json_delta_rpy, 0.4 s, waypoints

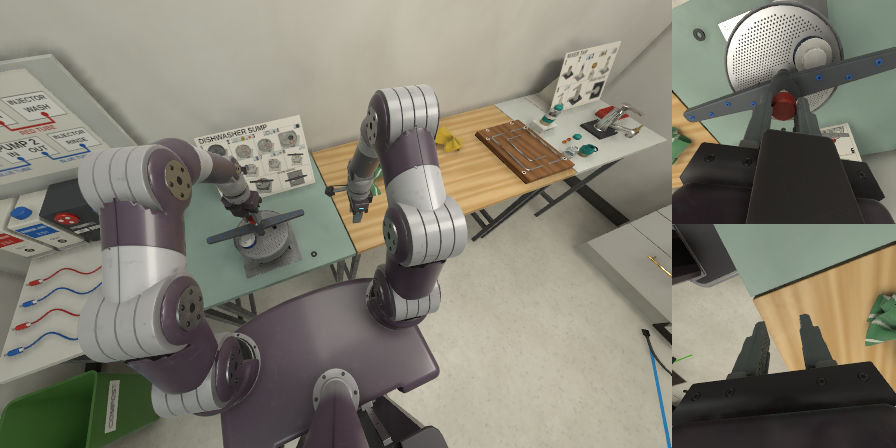R 384 -243 1020, -1 0 -100, 98 -17 -1, 37. L 468 93 1062, 0 1 -100, 47 88 1, 29. Base. Camera 7 -25 1691, 47 -18 -86, -36 -93 0

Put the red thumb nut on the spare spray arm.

{"right": {"position": {"x": -1.0, "y": 0.3, "z": 0.4}}, "left": {"position": {"x": 0.1, "y": -0.3, "z": -2.6}, "rotation": {"roll": -0.1, "pitch": -0.3, "yaw": -0.1}, "grip": 0.20}, "base": {"forward": -0.1, "left": 0.0, "turn_left": 0.0}}
